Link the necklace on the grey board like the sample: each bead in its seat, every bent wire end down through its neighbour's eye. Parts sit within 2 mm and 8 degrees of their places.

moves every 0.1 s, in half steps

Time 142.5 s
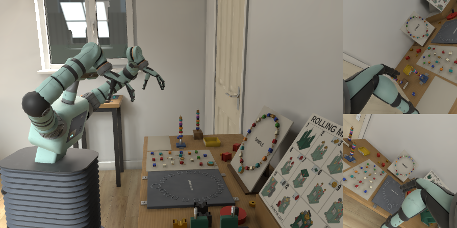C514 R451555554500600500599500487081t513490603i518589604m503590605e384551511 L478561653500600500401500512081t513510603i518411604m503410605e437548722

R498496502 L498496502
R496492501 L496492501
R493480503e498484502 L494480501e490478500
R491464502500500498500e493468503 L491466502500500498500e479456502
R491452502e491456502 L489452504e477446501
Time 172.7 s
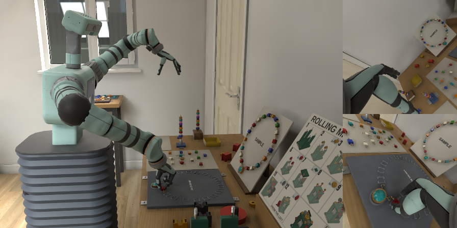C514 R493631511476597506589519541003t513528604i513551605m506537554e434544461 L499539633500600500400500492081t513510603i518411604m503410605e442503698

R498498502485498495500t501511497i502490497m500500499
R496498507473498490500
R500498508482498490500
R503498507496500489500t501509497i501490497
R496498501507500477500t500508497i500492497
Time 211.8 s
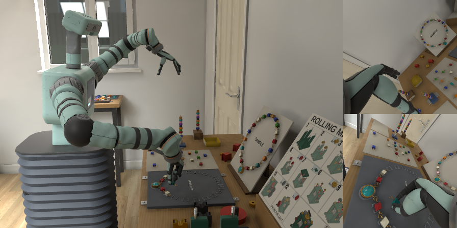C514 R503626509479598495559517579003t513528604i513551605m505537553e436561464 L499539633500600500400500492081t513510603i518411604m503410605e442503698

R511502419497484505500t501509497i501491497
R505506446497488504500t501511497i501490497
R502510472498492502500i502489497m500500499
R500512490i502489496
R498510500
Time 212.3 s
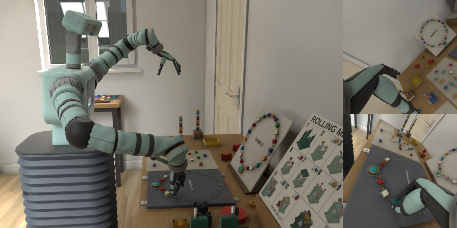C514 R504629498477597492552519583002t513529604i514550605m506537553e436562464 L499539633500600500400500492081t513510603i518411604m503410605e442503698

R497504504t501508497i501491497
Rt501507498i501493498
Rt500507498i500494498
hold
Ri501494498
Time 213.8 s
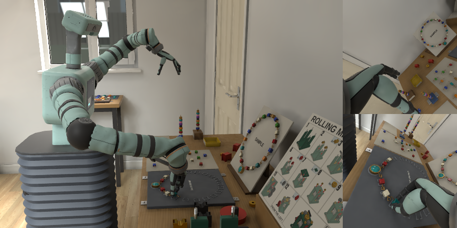C514 R504630499477597491547519586003t513529604i513551605m506537553e437563465 L499539633500600500400500492081t513510603i518411604m503410605e442503698

R498504500t500502499i500498499m500500503
R500504500t500501499m500500504
R502502498
R500500500493500492500t501505499i501494499
R495498503486498481500t501510497i502491497m500500499
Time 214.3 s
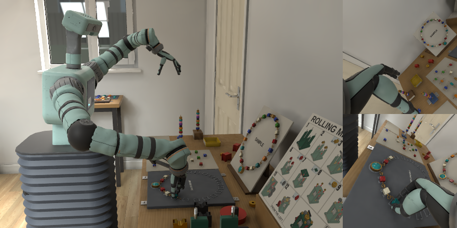C514 R505631498481597488546519587003t514528604i513551605m506537557e437565465 L499539633500600500400500492081t513510603i518411604m503410605e442503698

R492496507487498477500t501513496i502488496m500500498
R496496507495498485500t500511496i501489496
R497498504510498490500t500510497i501491497m500500498
R494500499528500483500t500509497m500500498
R495500495528500481500i501493498
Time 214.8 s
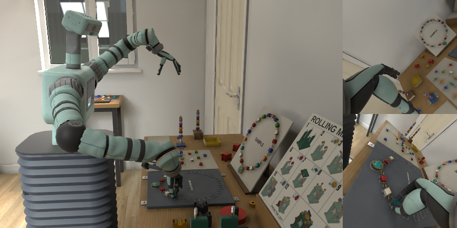C514 R504632499498600496548504588003t514528604i513550605m506537554e430565462 L499539632500600500400500492081t513510603i518411604m503410605e442503698

R496498497514500491500t500509498
Ri501494498m500501499
Rt500508498
Rt500506498i501495498
Rt500503499i501498499
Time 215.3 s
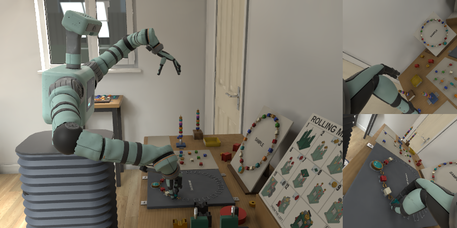C514 R504632498500600500548500588004t514527604i513550605m506538553e428566462 L499539633500600500400500492081t513510603i518411604m503410605e442503698

Rt500501500i500501500m500499500
Rt500499500
Rt500499500i500502500
Rt500498500i500502500
Rt500498500i500503500
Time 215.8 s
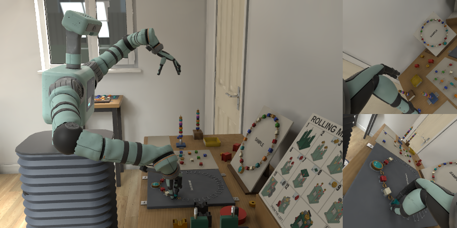C514 R504632499500600500547500588007t514525605i513553605m506537553e428566462 L499539633500600500400500492081t513510603i518411604m503410605e442503698

Rt500497499
Ri500502500m500500502
Rt499498500i499502500m500500505
hold
Rm500500505
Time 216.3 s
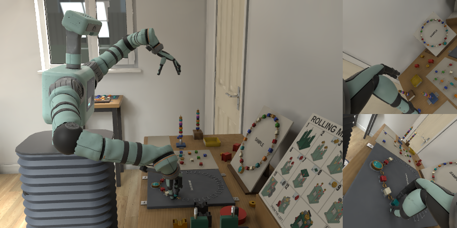C514 R504632499500600500547500588012t513522604i513556605m506537557e428566462 L499539633500600500400500492081t513510603i518411604m503410605e442503698

Rm499501503
Rm499500502
Ri500501501m500500502
hold
R498488502t500499500i500501500m500500502
R498474502
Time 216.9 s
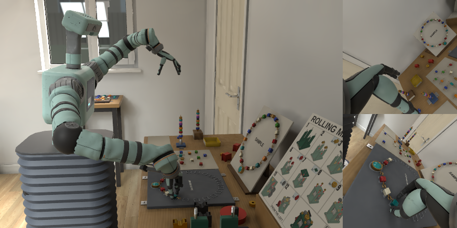C514 R504631499500600500548500588013t513522604i513557605m505537561e428566462 L499539633500600500400500492081t513510603i518411604m503410605e442503698

R497468514500504498500
R495472532500508498500
R494480558500514500500
R494490585500522500500
R495496603500526500500e522512511
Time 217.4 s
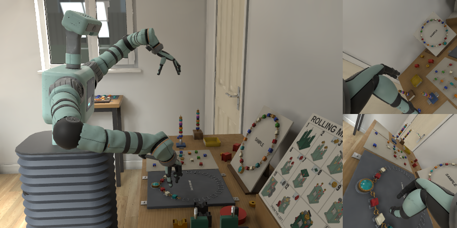C514 R503626513500600499559501581014t513521605i513558605m505537562e429561461 L499539633500600500400500492081t513510603i518411604m503410605e442503698

R492496615502528500500e531528519
R491496621502530500500e537544526
R491498621500532500500e543560538
R493496619500532498500e548572553
R493494619500532498500e551578568
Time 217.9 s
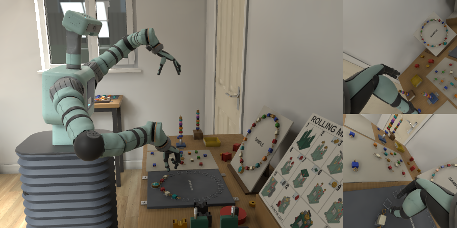C514 R502626546500600499579500561014t513521605i513558605m505537562e439575470 L499539633500600500400500492081t513510603i518411604m503410605e442503698

R491496621502534500500
R491496621502532500500
R491496621500532498500
R491498621500532500500
R491498619500532500500
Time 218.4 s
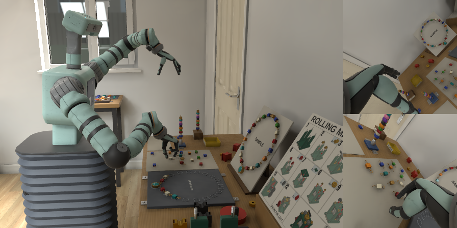C514 R500626580499600500594501534014t513521605i513558605m505537562e454594498 L499539633500600500400500492081t513510603i518411604m503410605e442503698

R491496619500532498500
R490500614500530498500
R490508606500528500500
R492516586500522500500
R493522560500516498500e498500567
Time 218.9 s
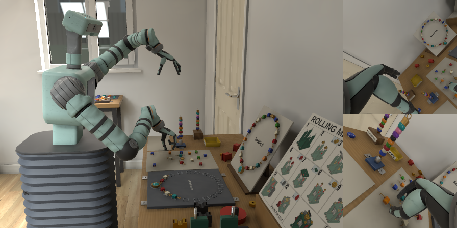C514 R498629608500600499600500509014t513521605i513558605m505537562e457602533 L499539633500600500400500492081t513510603i518411604m503410605e442503698

R497520534500510498500
hold
R498500498502500500500
hold
hold
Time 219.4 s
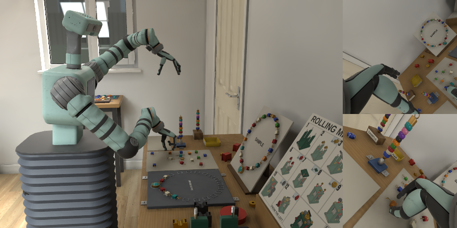C514 R498631611500600500600500506014t513521605i513558605m505537562e457601538 L499539633500600500400500492081t513510603i518411604m503410605e442503698

hold
hold
R499500496
hold
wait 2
R498504498
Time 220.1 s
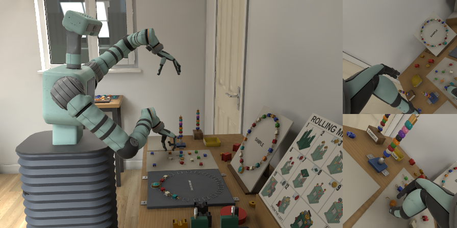C514 R499631611500600500600500506014t513521605i513558605m505537562e457601538 L499539633500600500400500492081t513510603i518411604m503410605e442503698

R500512498
R500512498
R498506498
R498502498
hold
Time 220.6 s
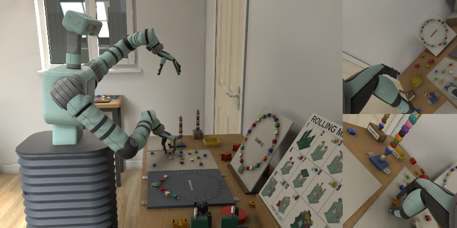C514 R499634611500600500600500506014t513521605i513558605m505537562e457602537 L499539633500600500400500492081t513510603i518411604m503410605e442503698

hold
Rt500503500i500498500
Rt500505500i500496500
Rt500505500i500496500
Rt500504500i500496500
Rt500504499i500497499
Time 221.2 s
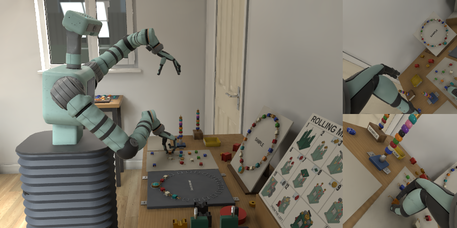C514 R499634611500600500600500506006t513526605i513553605m505537562e457602537 L499539633500600500400500492081t513510603i518411604m503410605e442503698

Rt501512496i502488496m500499499
Rt500502500i500498500m500499501
Rt500507498i501493498m500500499
Rt501515495i502485495m500500497
Rt502517493i503483493m500500497
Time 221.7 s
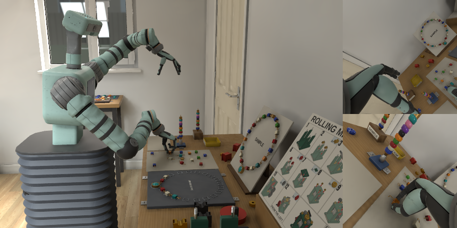C514 R499634611500600500600500506002t513529604i513550605m505537560e457602537 L499539633500600500400500492081t513510603i518411604m503410605e442503698

R498494500t502515495i503485495m500500497
R498480500t501513496i502487496m500500497
R499466494t502512496i502488496
R501460476500492502500t501510497i501490497m500500497
R504460452502484502500t501507498i501493498
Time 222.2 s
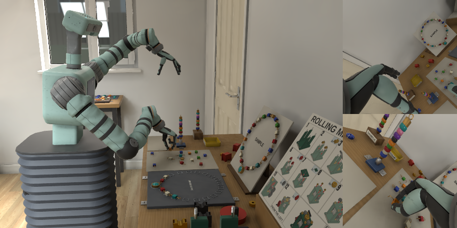C514 R499627607499600500599501511002t513529604i513551605m505537556e457601536 L499539633500600500400500492081t513510603i518411604m503410605e442503698

R508474422503476505500t501505499i501495499m500500498e514484407
R511490398503468507500t501503499i500497499m500501499e510474377
R515496381503462507500t501502499i500498499
R517498373502460509500t500501499i500499499m500500502
R517498371500460508500t500501500m500499503
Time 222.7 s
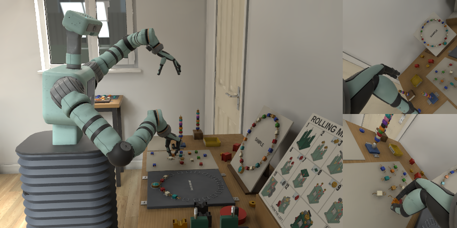C514 R503626577493600501590506542004t513528604i513552605m505537555e456594503 L499539633500600500400500492081t513510603i518411604m503410605e442503698

R517498369500458508500t500504499i500496499
R517498371500458508500t501509498i501492498
R517498371500460508500t501512496i502488496m500501498
R517498373498460508500i502489497m500500498e468450438
R517496373498458508500t501509497i502490497m500500498e475460456
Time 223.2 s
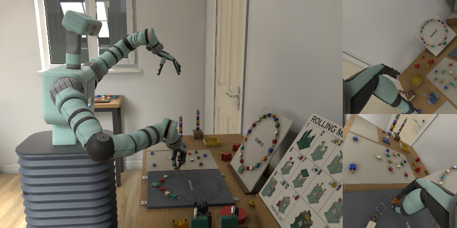C514 R508626541486599497567512573002t513529604i513551605m505537555e446579477 L499539633500600500400500492081t513510603i518411604m503410605e442504698

R517496373498456510500t500508498i501491497m500500498e484468470
R516498375496458507500t500506498i500493497
R516498377494458507500t500505499i500494498
R514498376494458507500t501505499i501495499
R511498392494462507500
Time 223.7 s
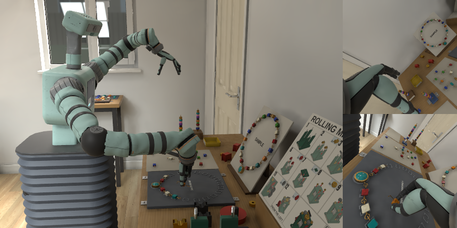C514 R512626506482598489533517593003t513528604i513551605m506537554e444572472 L499539633500600500400500492081t513510603i518411604m503410605e442504698

R508502412495468505500
R506508442495478503500t500504499i500496499m500500501
R502514472495488503500t500503499i500497499m500500502
R498514489496494501500t500502499i500498499m500500503
R498510500t500501499m500500503
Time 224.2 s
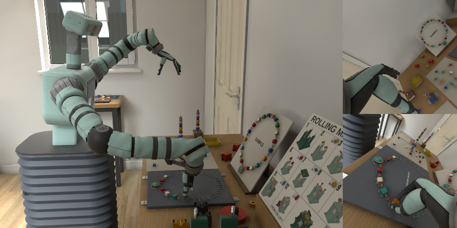C514 R514629494482597484519519596004t513528604i513552605m506537556e448571474 L499539633500600500400500492081t513510603i518411604m503410605e442504698

Rt500501500i500498500m500500503
R498500502t500504499i501496499
R498498502t500509498i501492498m500500499
Rt500508498i501493498m500500498
Rt501506498i501494498m500500497
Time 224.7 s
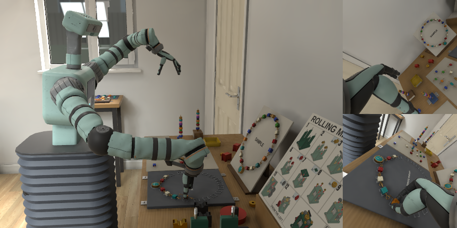C514 R514630494482597484519520596003t513529604i513551605m506537556e448572475 L499539633500600500400500492081t513510603i518411604m503410605e442504698

Rt501504499i501495498
R497496504t500503499i500497499m499500500
R497494505t500503499m500500501
Rt500505499i500495499
hold
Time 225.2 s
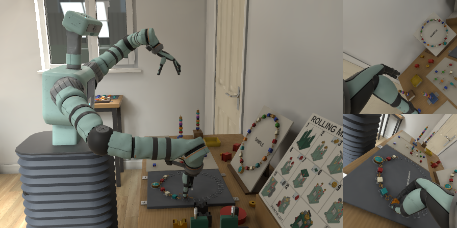C514 R514629495482597484519520596003t513528604i513551605m506537556e448572475 L499539633500600500400500492081t513510603i518411604m503410605e442504698

Ri501494498
Rt501504499i501495499
R498498502500498500500t500502499i500497499
R498500500502496500500i500498499m500500501
R498502500502496500500t500501500m500500502
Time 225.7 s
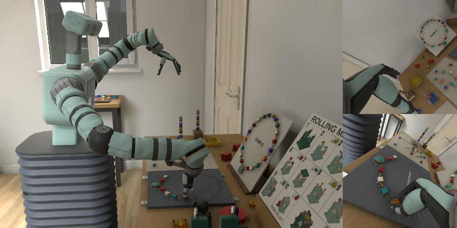C514 R514630495482597484517519597004t513528604i513551605m506537556e449572475 L499539633500600500400500492081t513510603i518411604m503410605e442504698

R498504500t500503500m500500503
R500504500t501507499i501494499m500500501
R502500500t501509497i501493498m500500498
R500498502498498491500t500507498
R495498503495498476500t500505499i501495499
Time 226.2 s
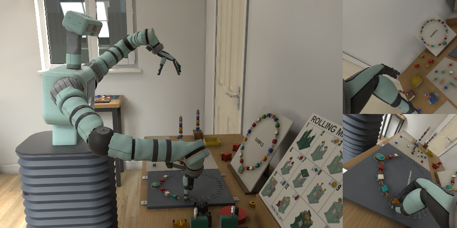C514 R514631495487598483517519597003t513528604i513551605m506537556e449573475 L499539633500600500400500492081t513510603i518411604m503410605e442504698

R493498505495498474500t500503499i501497499
R495498505501498486500t500503499m500500501
R498498502514500493500t500502499i500498499
R496500497532500492500i500499500m499500502
R497498495532500492500t500504499i500498500
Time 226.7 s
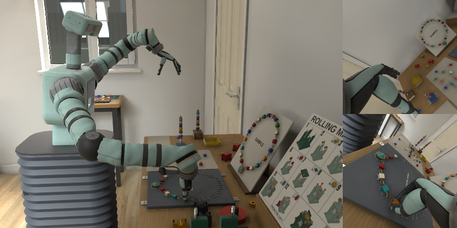C514 R514632495499600496518504598004t513527605i513551605m505537557e442576472 L499539633500600500400500492081t513510603i518411604m503410605e442504698

R496498497t500508498i500496499m500500501
R498498502504500499500m500500499
Rt500505499
R497496504t500504499i501498499
Ri500498500
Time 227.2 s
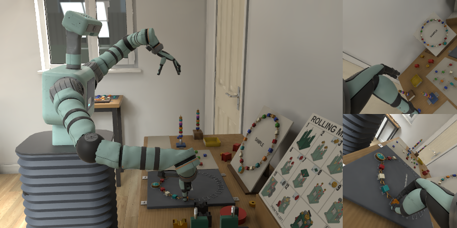C514 R514632495500600500518499598004t513527605i513550605m505537557e441577472 L499539633500600500400500492081t513510603i518411604m503410605e442504698

Rt500504499i500499500m500500501
Rt500502500i500499500
Rt500501500m500500499
Rt500499500i500501500m500500499
Rt500499500i500502500
Rt500498500i500503500
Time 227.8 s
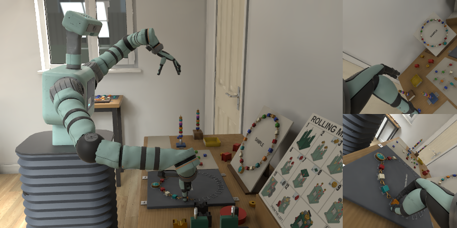C514 R514632495500600500518500598006t513525605i513551605m505537557e441577472 L499539633500600500400500492081t513510603i518411604m503410605e442504698

Rt500497500i500503500
Rt500497500i500503500
Rm500500502
Ri500502500m500499503
Rm500499503
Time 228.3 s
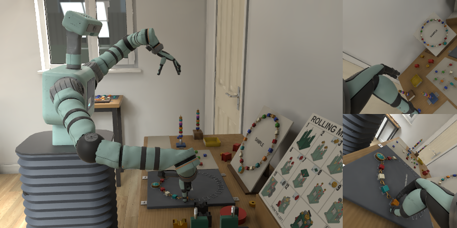C514 R514632495500600500518500598011t513522605i513555605m505536559e441577472 L499539633500600500400500492081t513510603i518411604m503410605e442504698

Rm500499503
Rm500500502
hold
Ri500501500m500501501
Rm500501501
Rm500501501
Ri499500500
R498488502t500499499i499501500
R498476502
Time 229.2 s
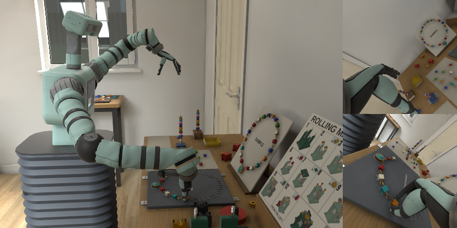C514 R514631495500600500518500598013t513522605i513557605m505536562e441576472 L499539633500600500400500492081t513510603i518411604m503410605e442504698

R497470514
R497470534500498500500
R497478563500496500500
R497490591500496500500
R495496609500494500500
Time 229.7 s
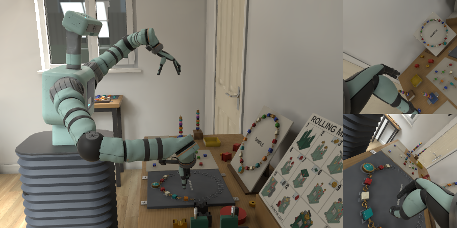C514 R514626511500600500515500599014t513521604i513558605m505537562e441576472 L499539633500600500400500492081t513510603i518411604m503410605e442504698

R495496622500494500500
R495496630502494500500
R495496632502494500500
R495496630500494500500
R496494628500494500500
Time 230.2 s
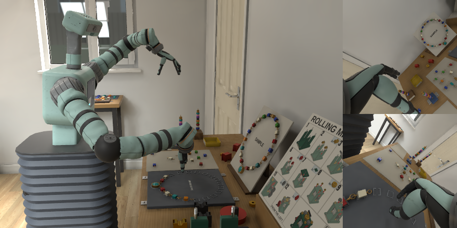C514 R513626546500600499510501600014t513521604i513558605m505537562e451581482 L499539633500600500400500492081t513510603i518411604m503410605e442504698

R495494630502494498500
R496496628502494498500
R496498628500494500500
R494496627500494500500
R494500624502494498500
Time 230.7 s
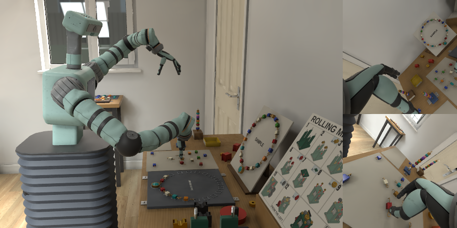C514 R512626582499600500503500600014t513521604i513558605m505537562e464585503 L499539633500600500400500492081t513510603i518411604m503410605e442504698

R496506616502494498500
R495514593500496498500
R496522567500496498500
R496518538
hold
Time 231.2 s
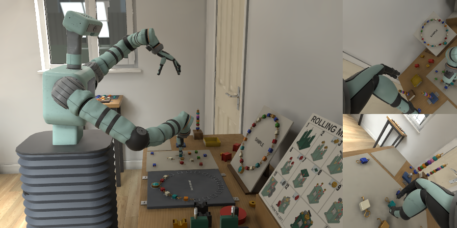C514 R512631602500600500500500600014t513521604i513558605m505537562e469587521 L499539633500600500400500492081t513510603i518411604m503410605e442504698

R498500500
hold
hold
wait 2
R499498496
hold
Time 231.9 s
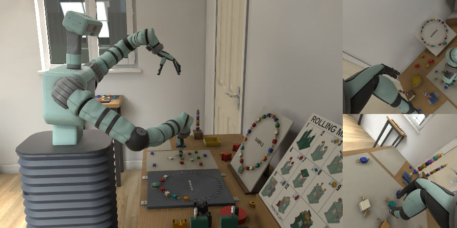C514 R512631601500600500500500600014t513521604i513558605m505537562e469587521 L499539633500600500400500492081t513510603i518411604m503410605e442504698

hold
hold
R498504498
R498512498
R496512499
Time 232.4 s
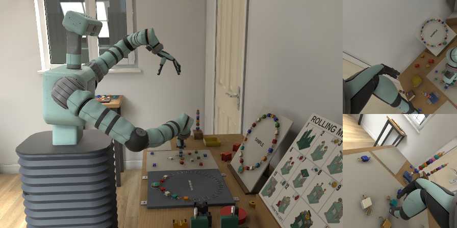C514 R512633601500600500500500600014t513521604i513558605m505537562e468588521 L499539633500600500400500492081t513510603i518411604m503410605e442504698

R498508500
R498502500
hold
hold
Rt500502500i500497500
Rt500504500i500495500
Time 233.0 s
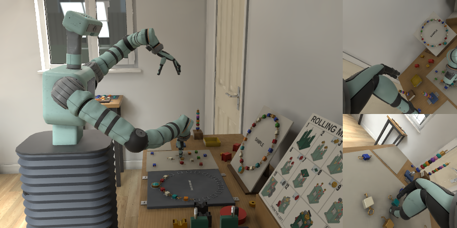C514 R512634601500600500500500600012t513522604i513557605m505537562e468588522 L499539633500600500400500492081t513510603i518411604m503410605e442504698

Ri500495500
Rt500503500i501495500
Rt500503500
Rt500499500i500499499
Rt500505499i501494498
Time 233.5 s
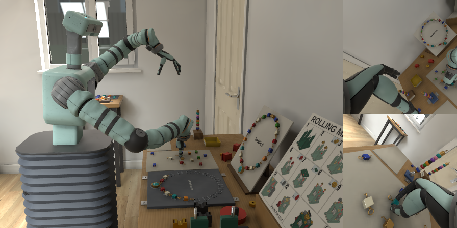C514 R512634601500600500500500600006t513525604i513551605m505537562e468588522 L499539633500600500400500492081t513510603i518411604m503410605e442504698

Rt501511497i502488496m500500497
Rt502517494i503483493
Rt502519493i503482492
R498494500t501517494i502484493m500500497
R498480500t501515495i502485494
